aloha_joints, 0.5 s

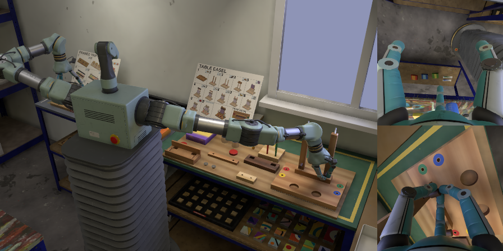R joints 49 78 -53 35 -124 75 4, 321 -867 100, 8 -35 -93, -38 85 -35, 8, tips 0 -16 146, 5 3 145, -12 8 146. L joints 37 113 -18 125 -102 118 -75, 243 458 351, 0 0 -100, 48 -88 0, 142, tips 0 82 147, 71 -41 147, -71 -41 147. Torso joints 376. Base. Camera -1095 -900 1131, 78 38 -50, 42 -91 -3
[0.652, 1.973, -0.316, 2.189, -1.786, 2.059, -1.316, 1.00, 0.000, 0.082, 0.147, 0.071, -0.041, 0.147, -0.071, -0.041, 0.147, 0.847, 1.357, -0.934, 0.612, -2.164, 1.302, 0.072, 0.06, 0.000, -0.016, 0.146, 0.005, 0.003, 0.145, -0.012, 0.008, 0.146, 0.376, 0.000, 0.000, 0.000]

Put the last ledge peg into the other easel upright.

[0.651, 1.973, -0.315, 2.189, -1.786, 2.059, -1.316, 1.00, 0.000, 0.082, 0.147, 0.071, -0.041, 0.147, -0.071, -0.041, 0.147, 0.907, 1.316, -0.939, 0.542, -2.203, 1.314, 0.031, 0.00, 0.001, -0.011, 0.144, 0.002, 0.002, 0.144, -0.008, 0.002, 0.143, 0.376, 0.000, 0.000, 0.000]
